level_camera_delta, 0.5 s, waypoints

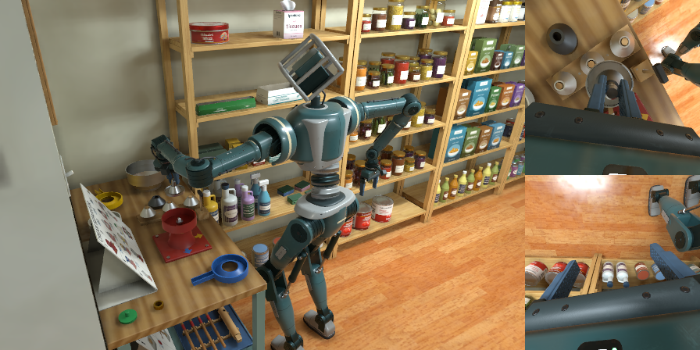R 560 994 1826, 0 100 -1, -72 0 -69, 110. L -375 783 1511, 10 94 32, 96 0 -28, 20. Base. Camera 1751, 0 45 89, 100 0 0

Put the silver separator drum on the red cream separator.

R500500500 L546461312500500500496 B500500500
